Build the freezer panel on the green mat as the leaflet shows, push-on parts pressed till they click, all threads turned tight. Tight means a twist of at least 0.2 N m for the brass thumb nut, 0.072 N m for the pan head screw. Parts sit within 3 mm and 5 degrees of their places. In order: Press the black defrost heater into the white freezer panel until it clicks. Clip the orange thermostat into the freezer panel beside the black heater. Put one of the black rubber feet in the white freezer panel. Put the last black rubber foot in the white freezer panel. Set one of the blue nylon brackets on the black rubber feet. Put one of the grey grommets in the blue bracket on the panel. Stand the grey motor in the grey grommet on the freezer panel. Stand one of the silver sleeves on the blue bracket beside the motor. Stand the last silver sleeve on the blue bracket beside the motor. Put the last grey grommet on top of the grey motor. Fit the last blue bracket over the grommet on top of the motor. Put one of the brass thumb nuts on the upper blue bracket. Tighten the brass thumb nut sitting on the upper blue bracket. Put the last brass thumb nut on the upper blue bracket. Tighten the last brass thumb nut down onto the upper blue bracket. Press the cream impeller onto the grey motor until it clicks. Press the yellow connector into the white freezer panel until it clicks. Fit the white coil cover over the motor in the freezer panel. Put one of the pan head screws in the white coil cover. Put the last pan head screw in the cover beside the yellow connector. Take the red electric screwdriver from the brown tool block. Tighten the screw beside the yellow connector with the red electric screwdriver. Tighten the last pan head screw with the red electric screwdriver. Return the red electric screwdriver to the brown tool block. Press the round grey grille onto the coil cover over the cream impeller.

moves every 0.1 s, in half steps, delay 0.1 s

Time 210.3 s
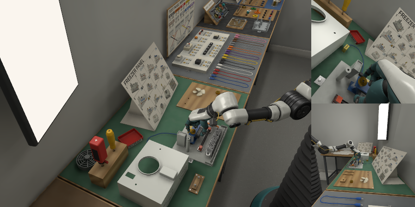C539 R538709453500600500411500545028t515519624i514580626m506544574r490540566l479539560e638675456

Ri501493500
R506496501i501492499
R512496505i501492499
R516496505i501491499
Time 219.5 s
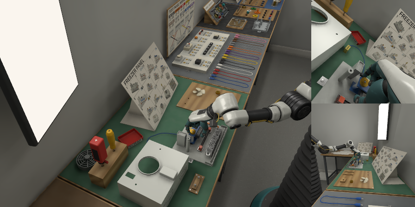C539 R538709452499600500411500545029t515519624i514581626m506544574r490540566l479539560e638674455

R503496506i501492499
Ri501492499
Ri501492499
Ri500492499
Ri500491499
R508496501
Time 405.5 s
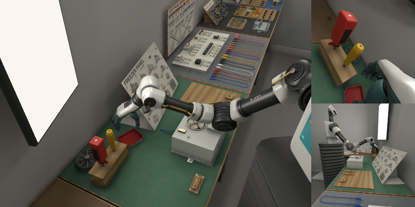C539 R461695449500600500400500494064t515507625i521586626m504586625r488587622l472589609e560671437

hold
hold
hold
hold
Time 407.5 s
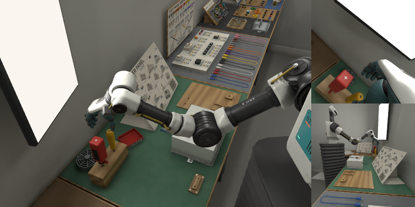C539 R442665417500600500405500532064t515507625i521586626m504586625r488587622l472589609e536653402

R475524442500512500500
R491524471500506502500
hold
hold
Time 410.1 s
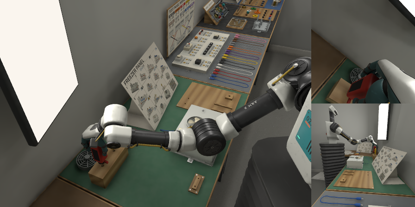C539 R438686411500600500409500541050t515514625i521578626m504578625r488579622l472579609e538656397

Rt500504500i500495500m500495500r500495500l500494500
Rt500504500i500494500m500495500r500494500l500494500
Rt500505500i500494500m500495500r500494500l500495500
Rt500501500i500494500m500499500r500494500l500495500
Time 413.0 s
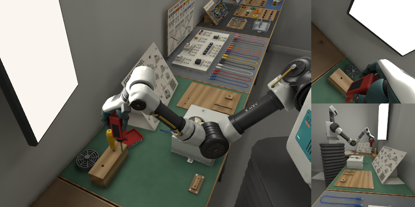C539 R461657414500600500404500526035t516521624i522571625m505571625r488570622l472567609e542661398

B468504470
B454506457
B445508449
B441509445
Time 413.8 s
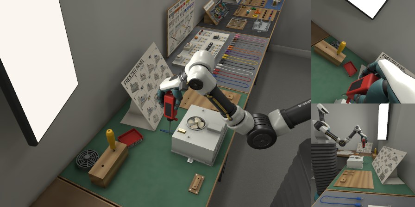C539 R515656442500600500413500549035t516521624i522571625m505571625r488570622l472567609e590661408

B490501490
hold
hold
hold
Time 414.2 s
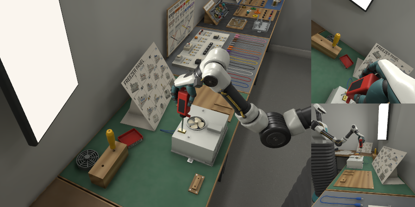C539 R519657445500600500414500551035t516521624i522571625m505571625r488570622l472567609e593661408

hold
hold
hold
hold
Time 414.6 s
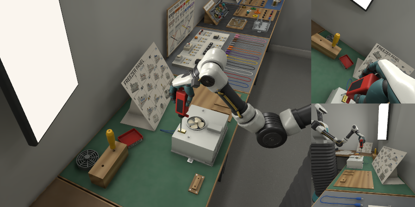C539 R520656444500600500414500551035t516521624i522571625m505571625r488570622l472567609e594661408

hold
hold
hold
R527484491500494500500t501548478r501491497
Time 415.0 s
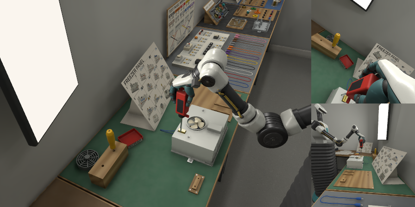C539 R519657445500600500414500551035t516521624i522571625m505571625r488570622l472567609e594661408

R548478488500488500500
R549490487501488502500
R536508492
R519514493
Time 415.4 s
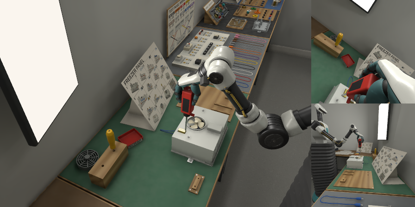C539 R526655443499600500411500546035t515521624i522571625m505571625r488571622l472567609e597665408

hold
hold
hold
hold
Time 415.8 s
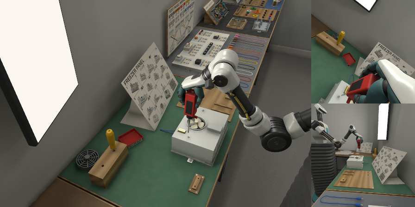C539 R528657443500600500411500546035t515521624i522571625m505571625r488571622l472567609e598666408

hold
R503494496502498499500
R503494496
hold
hold
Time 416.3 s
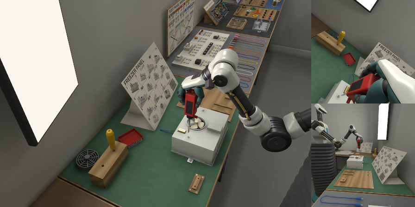C539 R528657443500600500411500545035t515521624i522571625m505571625r488571622l472567609e598666408

R502502495t503548478r501491497
R499510494501500497500
R497516490
R497514490501500497500
hold
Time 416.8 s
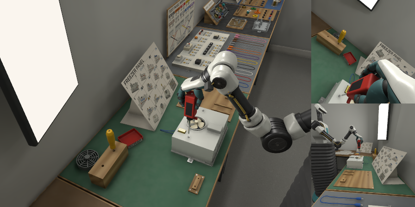C539 R527660442501600500411501545035t515521624i522571625m505571625r489571622l472567609e598667406

hold
hold
R502496499
R502500499
R502504499
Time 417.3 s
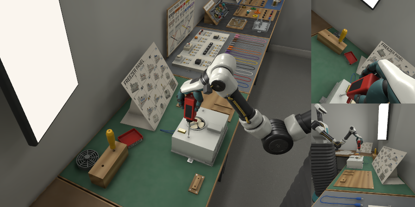C539 R527661442502600500411501545035t515521624i522571625m505571625r489571622l472567609e599667406

R503506496
R503504496t504548477r500492498
R503502496
R501494497
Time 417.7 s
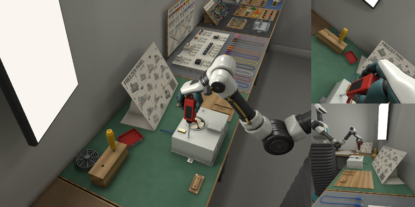C539 R527663442502600500411501545035t515521624i522571625m505571625r488571622l472567609e600668406

hold
hold
hold
hold
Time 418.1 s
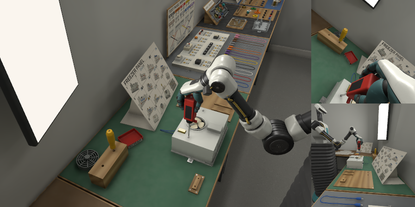C539 R527663442502600500411502545035t515521624i522571625m505571625r488571622l472567609e599667406

hold
R504496498
R504500498
R504504498
R501508497
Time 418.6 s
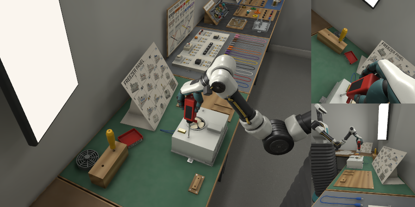C539 R527663442501600501411501545035t515521624i522571625m505571625r488571622l472567609e600668406

R501508497
R501506497501502497500
Rt505548478
hold
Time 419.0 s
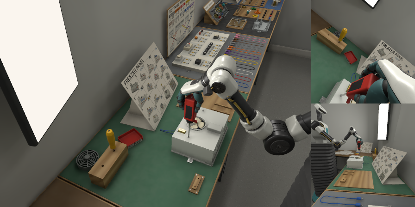C539 R527663442502600501411501546035t515521624i522571625m505571625r488571622l472567609e599668406

hold
R503506496
hold
hold
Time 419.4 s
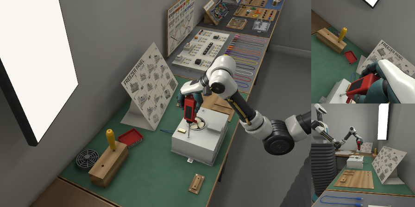C539 R527663442502600501411501546035t516521624i522571625m505571625r488571622l472567609e600668406

hold
R501506497
hold
hold
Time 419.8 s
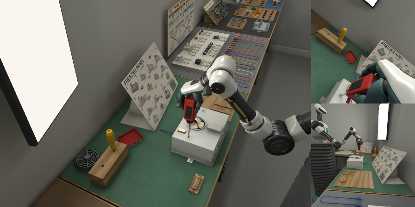C539 R527663442502600501411501546035t516521624i522571625m505571625r488571622l472567609e600668406

R503506496500502500500
hold
hold
R501506497
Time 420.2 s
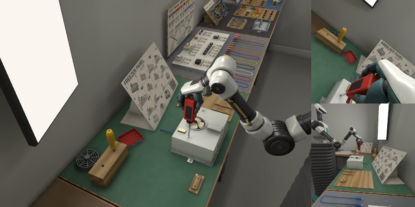C539 R527663442501600501411501546035t516521624i522571625m505571625r488571622l472567609e600668405

hold
hold
hold
hold
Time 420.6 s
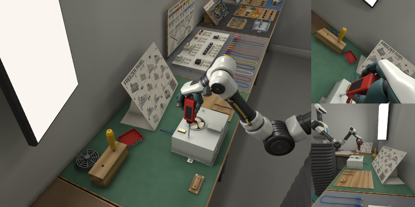C539 R527663442501600501411501546035t516521624i522571625m505571625r488571622l472567609e600668405

hold
R501506497
hold
hold
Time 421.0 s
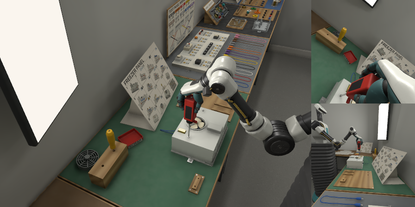C539 R527663442501600501411501546035t516521624i522571625m505571625r488571622l472567609e600668405

hold
hold
R503506496499502498500
hold
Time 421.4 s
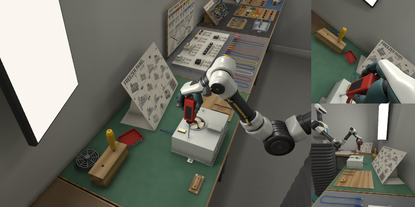C539 R527663442502600501412501547035t516521624i522571625m505571625r488571622l472567609e600668405

hold
hold
hold
R502506499
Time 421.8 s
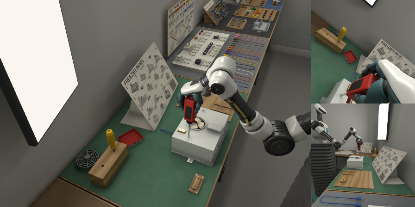C539 R527663442502600501412501547035t516521624i522571625m505571625r488571622l472567609e600668405

hold
hold
R503506496
hold
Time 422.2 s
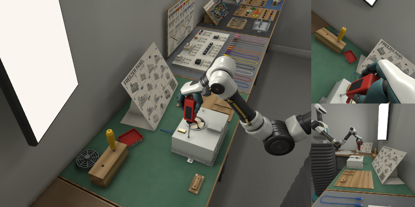C539 R527663442502600500412501547035t516521624i522571625m505571625r488571622l472567609e600668406

hold
hold
hold
R501508497
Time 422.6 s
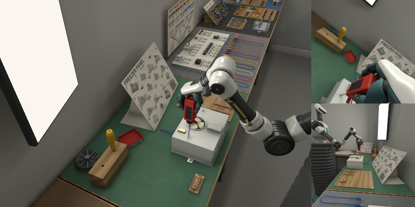C539 R527663442502600500412501547035t516521624i522571625m505571625r488571622l472567609e600668405

R501506497500502500500
hold
R503506496
hold
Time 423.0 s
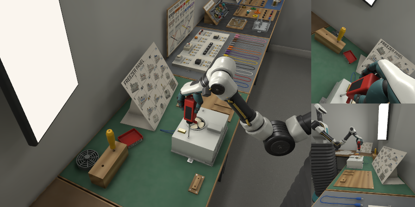C539 R527663442501600500412501548035t516521624i522571625m505571625r488571622l472567609e600668405

hold
hold
hold
R501506497
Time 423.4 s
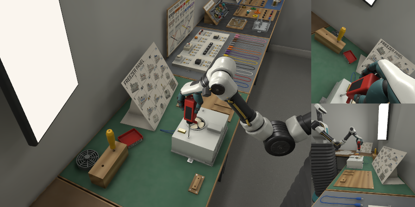C539 R527663442501600500412501548035t516521624i522571625m505571625r488571622l472567609e600668405

hold
hold
hold
hold
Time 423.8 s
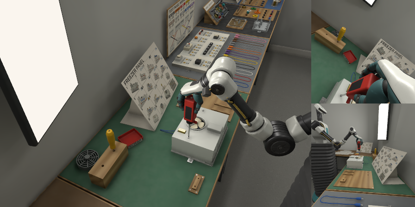C539 R527664442501600500412501548035t516521624i522571625m505571625r488571622l472567609e600668405

R503508496
hold
R503506496501502497500
hold
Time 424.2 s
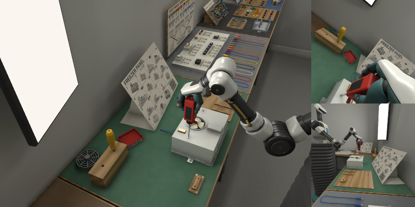C539 R527664442501600501412501548035t516521624i522571625m505571625r488571622l472567609e600668405

hold
R501506497
hold
hold
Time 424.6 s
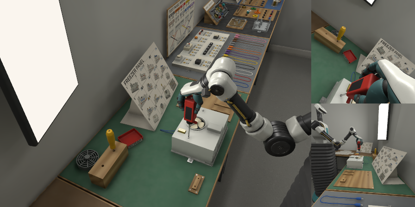C539 R527664442502600501413501549035t515520624i522571625m505571625r488571622l472567609e600668405

hold
R501496497500500500500
Rt508549478r501491497
hold
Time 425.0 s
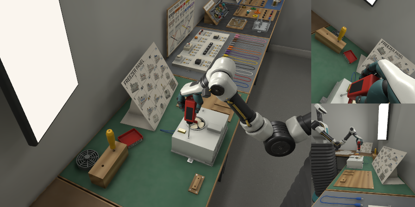C539 R527664441502600501412501547035t508519624i523567625m505571625r489574622l472567609e600668405

R503496501t516551477i497476491r500490497
hold
Rt518551477r500490497
R504496498502492499500
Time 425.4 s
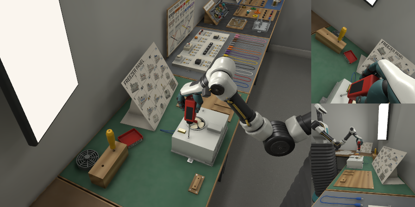C539 R527664442502600500412501548036t512519624i520569625m505571625r489572621l472567609e600668405

R503496496502478499500
R505496496500466500500
R505496496500462500500i500472490r500496499
R503496496501470502500t505549477
